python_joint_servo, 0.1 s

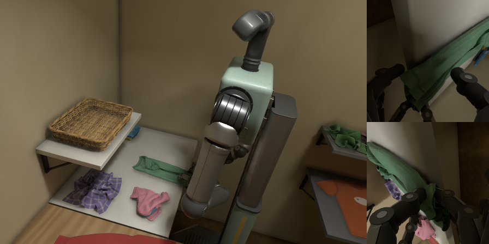R joints -44 27 -39 99 26 6 -153, 211 -123 817, 77 29 -57, -62 11 -78, 0, tips 0 -10 146, 23 77 145, 0 8 148, -23 78 145. L joints 8 23 -112 89 64 -29 -129, 227 -30 814, 67 -41 -62, 69 5 72, 60, tips 0 40 145, 23 -102 130, 0 -38 147, -23 -103 129. Torso joints 934. Base. Camera 49 944 1833, 20 -82 -53, -94 -31 13
right.servo_j([-0.769, 0.466, -0.676, 1.726, 0.450, 0.105, -2.675])
right.gripper.move(0.000)
right.move_thumb(0.000, -0.010, 0.146)
right.move_index(0.023, 0.077, 0.145)
right.move_middle(0.000, 0.008, 0.148)
right.move_ring(-0.023, 0.078, 0.145)
left.servo_j([0.137, 0.401, -1.961, 1.561, 1.111, -0.508, -2.244])
left.gripper.move(0.060)
left.move_thumb(0.000, 0.040, 0.145)
left.move_index(0.023, -0.102, 0.130)
left.move_middle(0.000, -0.038, 0.147)
left.move_ring(-0.023, -0.103, 0.129)
torso.move(0.934)
base.move(0.000, 0.000, 0.000)

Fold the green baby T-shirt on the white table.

right.move_thumb(0.000, 0.021, 0.127)
right.move_index(0.023, 0.078, 0.145)
right.move_middle(0.000, -0.037, 0.115)
right.move_ring(-0.023, 0.079, 0.144)
left.servo_j([0.142, 0.404, -1.957, 1.562, 1.102, -0.509, -2.239])
left.gripper.move(0.061)
left.move_index(0.023, -0.103, 0.129)
left.move_middle(0.000, -0.039, 0.147)
left.move_ring(-0.023, -0.102, 0.129)
